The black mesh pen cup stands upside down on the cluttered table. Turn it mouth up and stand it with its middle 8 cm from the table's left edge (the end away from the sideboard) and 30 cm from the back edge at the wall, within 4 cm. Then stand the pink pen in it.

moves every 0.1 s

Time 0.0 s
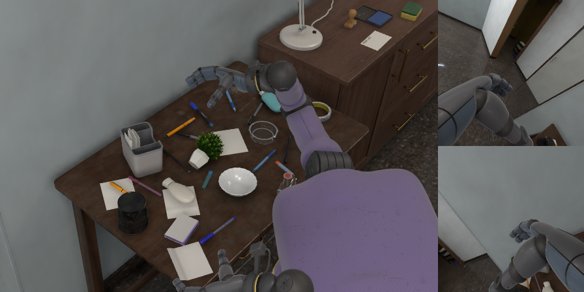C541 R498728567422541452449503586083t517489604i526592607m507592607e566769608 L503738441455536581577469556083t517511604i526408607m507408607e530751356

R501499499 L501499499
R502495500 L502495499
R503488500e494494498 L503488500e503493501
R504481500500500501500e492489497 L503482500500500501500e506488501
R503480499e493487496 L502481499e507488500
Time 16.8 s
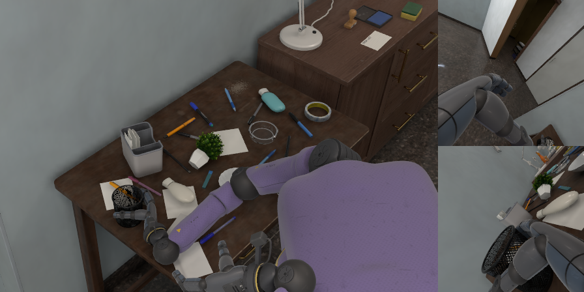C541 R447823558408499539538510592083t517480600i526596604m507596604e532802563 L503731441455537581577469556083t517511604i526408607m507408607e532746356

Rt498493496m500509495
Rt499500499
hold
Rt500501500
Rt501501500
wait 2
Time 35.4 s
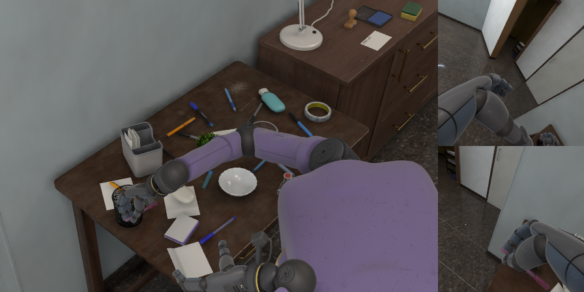C541 R454804533483595472418502557003t517532606i526550607m507550607e532781584 L503731441455537581577469556083t517511604i526408607m507408607e533746356

R494451526483497511500
R493457528482497512500
R493463528481497512500
R493472528480497512500e527485522
R493479526480497512500
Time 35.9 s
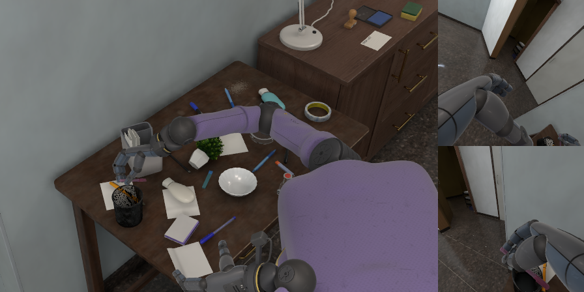C541 R450785547467574441414503552003t517532606i526550607m507550607e547772598 L503731441455537581577469556083t517511604i526408607m507408607e533746356

R494487523481497512500
R496493519482497512500
R497499515482498511500
R498502512484498510500
R499503508486498509500
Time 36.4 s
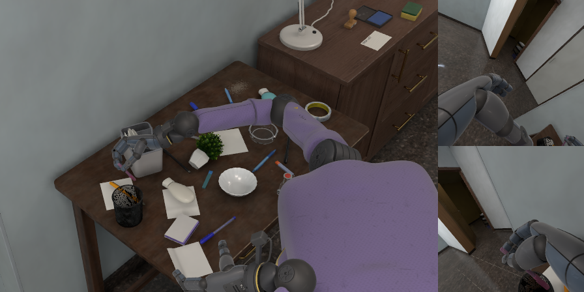C541 R447783556458544421412501547003t517532606i526550607m507550607e557769604 L503731441455537581577469556083t517511604i526408607m507408607e533746356

R500503504489499508500
R500503502492499505500
R500502501495499503500
hold
R502500499499500501500
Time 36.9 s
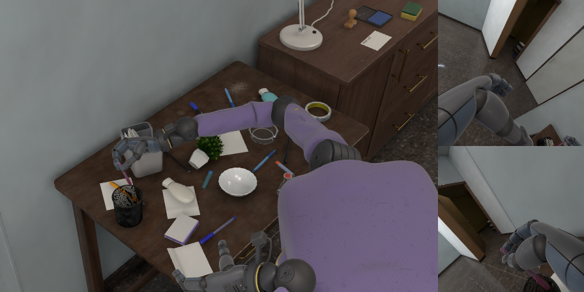C541 R446785557456532416411500546003t517532606i526550607m507550607e558771604 L503731441455537581577469556083t517511604i526408607m507408607e533746356

hold
hold
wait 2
R501498498
hold
R502498498
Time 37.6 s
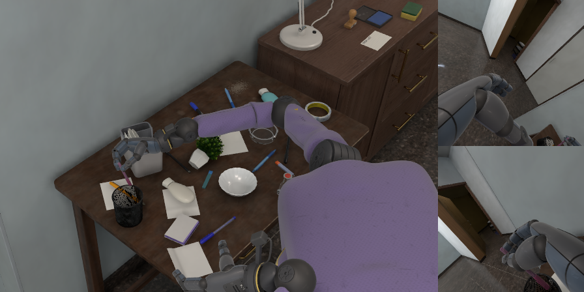C541 R446785557456531416411500546003t517532606i526550607m507550607e558771604 L503731441455537581577469556083t517511604i526408607m507408607e533746356

hold
hold
Rt501509497
R501500499
R501503499
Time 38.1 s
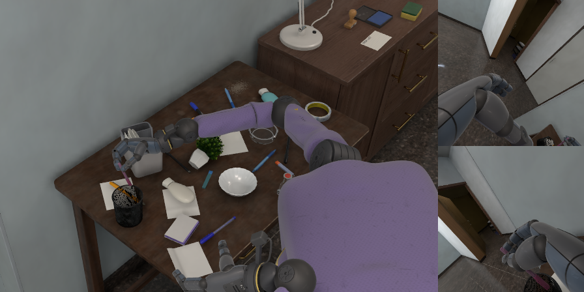C541 R447785557456531416411500546003t517532606i526550607m507550607e558771604 L503731441455537581577469556083t517511604i526408607m507408607e533746356

R502509498
R502516497
R501521497
R501524498
R502526498
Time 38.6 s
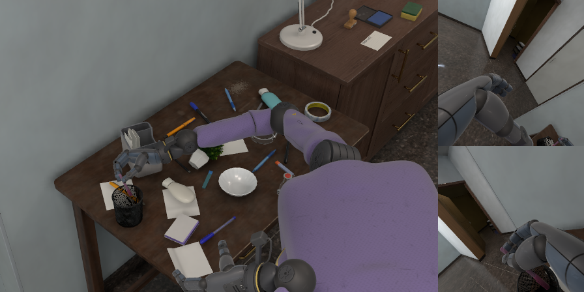C541 R447796556456531416411500546003t517532606i526550607m507550607e558775602 L503731441455537581577469556083t517511604i526408607m507408607e533746356

R502527499
R501525500
R501523500
R501518500
R501512500
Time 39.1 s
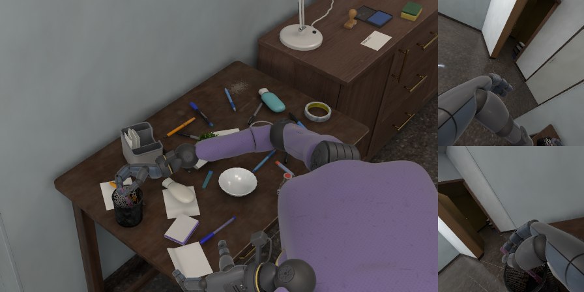C541 R447808556456531416411500546003t517532606i526550607m507550607e559787598 L503731441455537581577469556083t517511604i526408607m507408607e533746356

R501506500
hold
hold
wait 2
Rt501506498i500496498m500497499
Rt500502500i500499500m500499500
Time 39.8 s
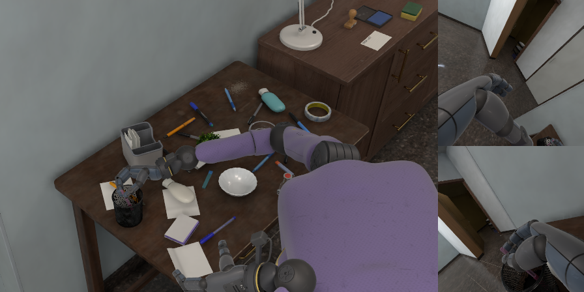C541 R447810556456531416411500546003t517532606i526550607m507550607e559789596 L503731441455537581577469556083t517511604i526408607m507408607e533746356

Rt500499500i500501500m500501500
Rt500497500i500504500m500504500
Rt500495500i500505500m500505500
Rt500487499i500512499m500512499
Rt500490499i500508499m500508499
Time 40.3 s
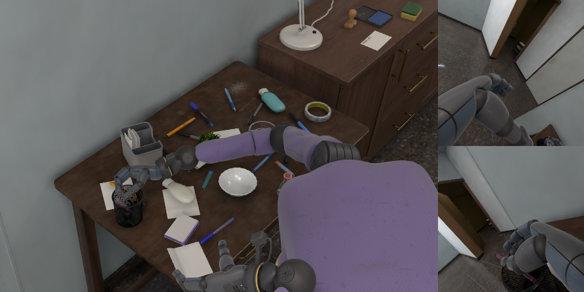C541 R447810556456531416411500546015t517526606i526557607m507557607e559789596 L503731441455537581577469556083t517511604i526408607m507408607e533746356

hold
hold
hold
Ri500499500m500499500
R502493501
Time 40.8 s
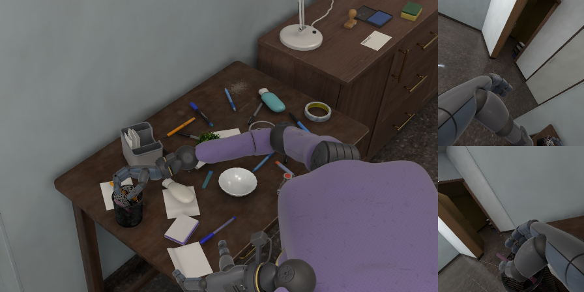C541 R447810556456531416411500546026t517519605i526561606m507561606e559789596 L503731441455537581577469556083t517511604i526408607m507408607e533746356

R503485503
R506475508
R509469514
R511465518e509471515
R512463520e511471514
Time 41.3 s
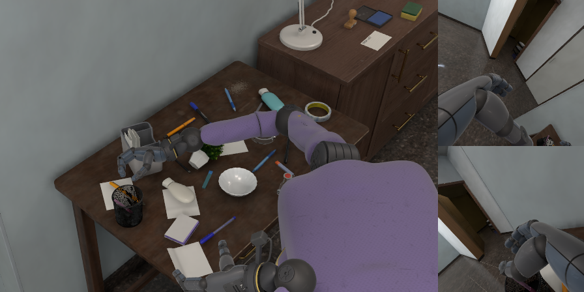C541 R450798562456531416411500546026t517519605i526561606m507561606e563778603 L503731441455537581577469556083t517511604i526408607m507408607e533746356

R512467520e511479510
R510476516e510488506
R506486509e505494503
Re500500500
hold
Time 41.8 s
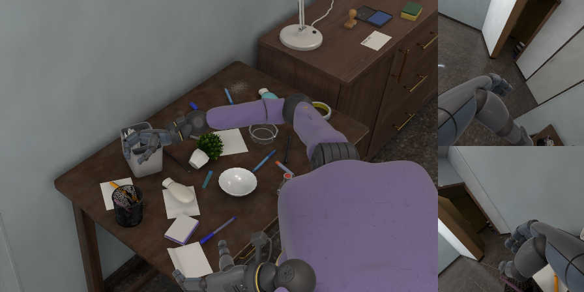C541 R453787569456532416411500546026t517519605i526561606m507561606e567770606 L503731441455537581577469556083t517511604i526408607m507408607e533746356

hold
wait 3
R503499500
hold
hold
hold
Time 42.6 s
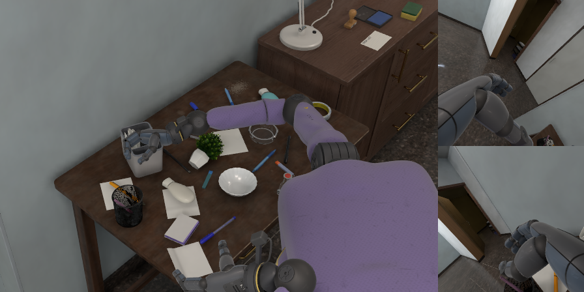C541 R453787569456531416411500546026t517519605i526561606m507561606e567771606 L503731441455537581577469556083t517511604i526408607m507408607e533746356

hold
hold
hold
hold
hold
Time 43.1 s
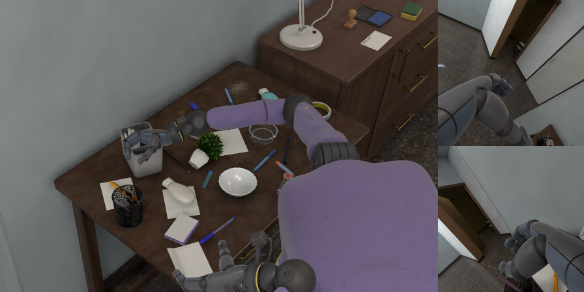C541 R453787569456531416411500546026t517519605i526561606m507561606e567771606 L503731441455537581577469556083t517511604i526408607m507408607e533746356

hold
hold
hold
hold
hold
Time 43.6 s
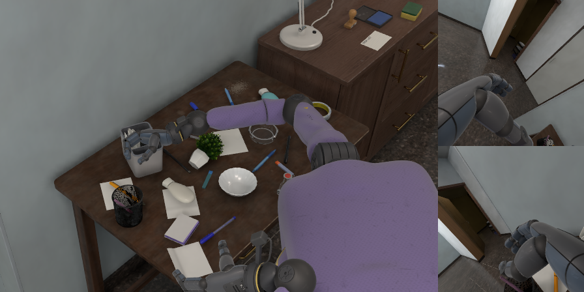C541 R453787569456531416411500546026t517519605i526561606m507561606e567771606 L503731441455537581577469556083t517511604i526408607m507408607e533746356

done
